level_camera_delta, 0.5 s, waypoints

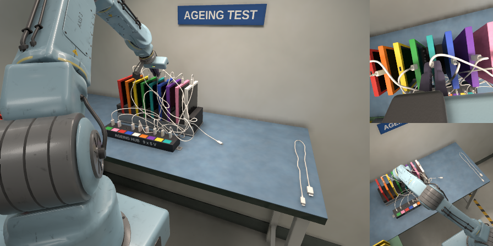R -131 224 935, 22 82 53, 93 -1 -37, 6. Camera 1271, 0 45 89, 100 0 0

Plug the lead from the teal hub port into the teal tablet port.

R500515500500500500494
